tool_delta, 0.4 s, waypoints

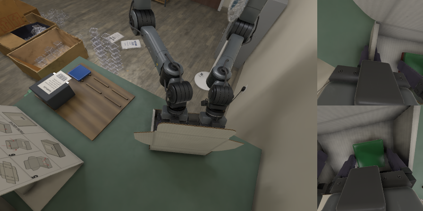R 97 590 237, -2 97 -26, -100 0 7, 94. L 247 593 198, -4 85 -53, -100 0 8, 13. Base. Camera 1457, 7 85 52, 100 -8 0

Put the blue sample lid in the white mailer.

R505500472499500503500 L495499503500502501491
